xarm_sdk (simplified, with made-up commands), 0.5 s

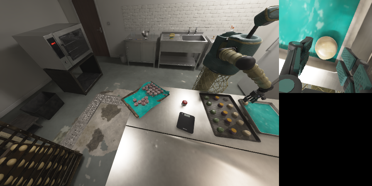R 583 -89 870, -1 0 -100, -36 -93 0, 61. Base. Camera 1095 -1448 1826, -68 6 -73, 14 99 -5
arm.set_servo_cartesian([582.7, -89.1, 869.6, -179.9, 0.4, -21.2])
arm.set_gripper_position(463)
base.move(0.0, 0.0, 0.0)

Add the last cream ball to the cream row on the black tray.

arm.set_servo_cartesian([581.9, -89.7, 828.7, -179.9, 0.3, -21.2])
